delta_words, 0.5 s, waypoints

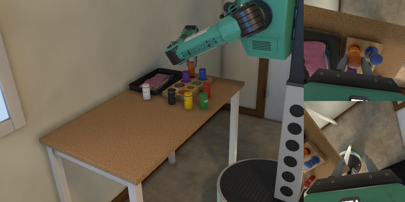R 462 577 2045, 0 100 0, 83 0 56, 61. L 195 667 1891, -1 100 -1, 81 1 -58, 42. Base. Camera 779, -3 43 90, 100 8 0

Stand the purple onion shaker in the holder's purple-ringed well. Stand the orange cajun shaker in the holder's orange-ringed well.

R up 1 near 1 L left 2 down 1 near 2 tipaway 0 close 5 B500500500
